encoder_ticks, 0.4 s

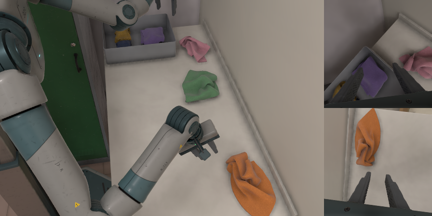R joints 13 41 -16 118 40 -87 -57, 571 -329 170, 42 13 -90, -91 6 -42, 40. L joints 54 -1 51 67 -46 -85 -6, 717 559 187, 15 30 -94, 67 -73 -13, 80. Torso joints 937. Base. Camera 258 -855 1029, 20 65 -73, 95 -30 -1
2194,2511,1864,3393,2500,1058,1399,40,2662,2033,2625,2815,1522,1084,1985,80,937,0,0,2048

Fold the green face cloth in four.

2195,2511,1864,3394,2501,1057,1399,40,2620,2050,2422,2793,1670,1067,1652,80,936,0,0,2048
